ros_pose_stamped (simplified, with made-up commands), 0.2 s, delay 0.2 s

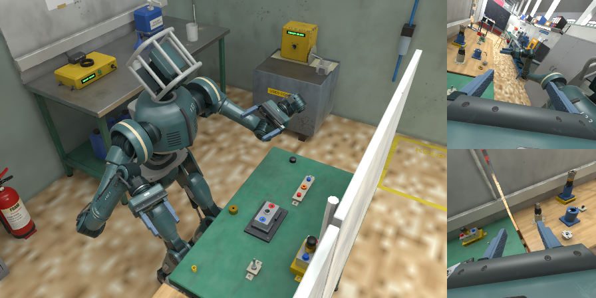R 445 -409 1157, 91 -17 -38, -18 -98 1, 63. L 442 45 1254, -26 -96 -7, -93 22 30, 110. Base. Camera 1034 -831 2007, -50 59 -63, 78 63 -3
right_pose: {position: {x: 0.4448, y: -0.4094, z: 1.1570}, orientation: {x: 0.829, y: -0.073, z: 0.552, w: 0.056}}
right_gripper: {position: 0.0633}
left_pose: {position: {x: 0.4418, y: 0.0453, z: 1.2545}, orientation: {x: 0.528, y: -0.506, z: 0.330, w: 0.597}}
left_gripper: {position: 0.1100}
base: {forward: 0.0000, left: 0.0000, turn_left: 0.000}

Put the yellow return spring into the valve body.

right_pose: {position: {x: 0.4618, y: -0.3849, z: 1.0627}, orientation: {x: 0.902, y: -0.099, z: 0.417, w: 0.047}}
left_pose: {position: {x: 0.4417, y: 0.0453, z: 1.2543}, orientation: {x: 0.528, y: -0.506, z: 0.330, w: 0.597}}
base: {forward: -0.0002, left: 0.0001, turn_left: 0.000}
